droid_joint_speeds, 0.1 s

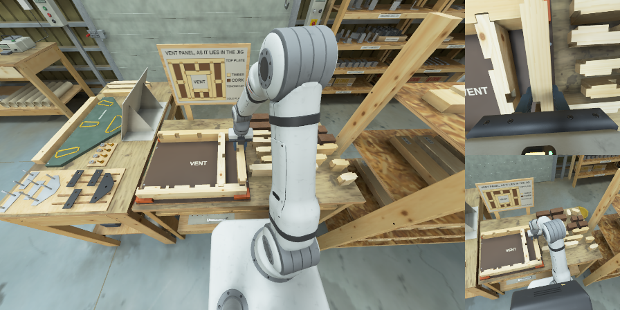R joints -12 25 118 -1 34 13, 518 90 112, 5 0 -100, -1 -100 0, 37. Torso joints 543. Base. Head -2 52. Camera -1 147 718, 62 -2 -79, -4 -100 0

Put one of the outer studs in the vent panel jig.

[0.03, 0.11, 0.04, 0.09, -0.17, -0.15, 0.77, 0.000, 0.000, 0.000, 0.00, 0.00, 0.00]
